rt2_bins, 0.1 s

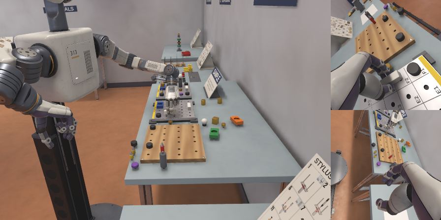R 295 -381 254, 0 1 -100, 26 97 0, 39, tips 15 20 124, 24 74 126, 6 74 125, -10 40 66, -22 39 59. L 387 346 42, 0 -1 -100, -27 96 -1, 13, tips 15 -33 124, 24 -60 125, 6 -60 125, -10 -43 56, -22 -42 51. Base. Camera 792 -872 589, -31 87 -39, 95 31 -5

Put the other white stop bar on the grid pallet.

0 128 128 128 128 128 128 150 128 128 128 128 128 128 128 128 128 128 128 128 128 128 128 128 128 126 128 128 128 254 128 128 128 128 128 128 128 128 128 128 128 128 128 128 128 128 128 128
